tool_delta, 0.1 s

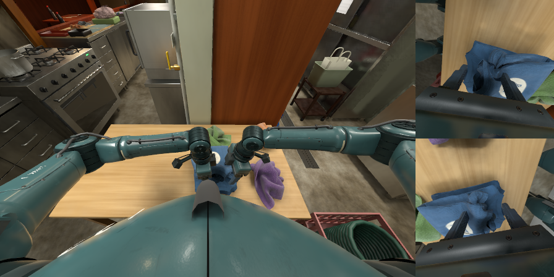R 89 513 269, -22 98 -2, 12 1 -99, 76. L -10 511 259, 7 100 0, -12 1 99, 76. Base. Head 0 49. Camera 1408, 0 75 66, 100 0 0

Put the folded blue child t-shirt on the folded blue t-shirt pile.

R499500484500500500500 L502501483500500500500 B500500500 E500500
